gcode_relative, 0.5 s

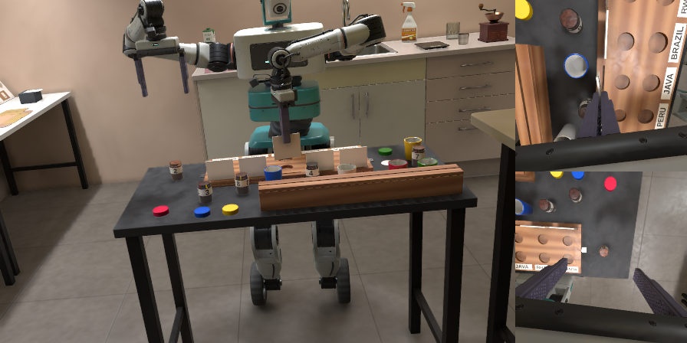R 401 -360 320, 0 0 -100, 0 -100 0, 128. L 439 21 141, 0 0 -100, -96 -27 0, 3. Base. Camera 1987 126 642, -92 -12 -36, -9 99 -10

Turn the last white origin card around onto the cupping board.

T2 G91 G1 X-4.0 Y-5.2 Z-39.5 A0.1 B0.4 C-8.4 S0.0
